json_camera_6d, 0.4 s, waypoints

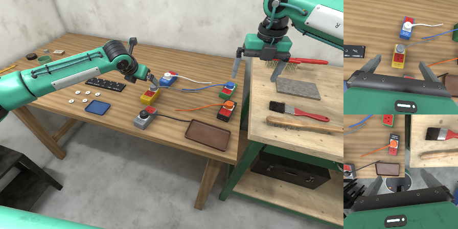R 262 -124 553, 0 69 73, 98 13 -12, 110. L -119 -150 746, 26 17 95, 90 32 -30, 110. Camera 578, 0 -68 -73
{"right": {"position": [0.262, -0.124, 0.553], "rotation": [0.176, -0.717, 0.675, 0.984, 0.127, -0.121], "gripper": 0.110}, "left": {"position": [-0.119, -0.150, 0.746], "rotation": [0.355, -0.932, 0.075, 0.899, 0.318, -0.301], "gripper": 0.110}}

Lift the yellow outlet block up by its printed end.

{"right": {"position": [0.222, -0.131, 0.560], "rotation": [0.064, -0.726, 0.685, 0.998, 0.046, -0.044], "gripper": 0.073}, "left": {"position": [-0.119, -0.133, 0.764], "rotation": [0.355, -0.932, 0.076, 0.899, 0.318, -0.301], "gripper": 0.092}}
